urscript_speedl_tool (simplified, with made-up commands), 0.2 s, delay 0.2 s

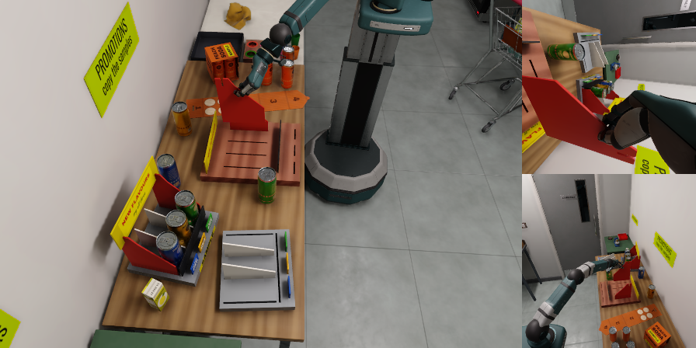R -83 868 1065, -73 68 5, -4 3 -100, 1, tips 15 38 124, 24 54 126, 6 55 125. Base. Camera 2110, 0 78 62, 100 1 0

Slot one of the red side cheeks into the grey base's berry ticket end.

speedl(in_tool([0.000, 0.000, 0.000, 0.00, 0.00, 0.00]), a=5)
rq_move(255)
set_thumb([0.000, 0.000, 0.000])
set_index([0.000, 0.000, 0.000])
set_middle([0.000, 0.000, 0.000])
set_base([0.252, 0.002, 0.10])
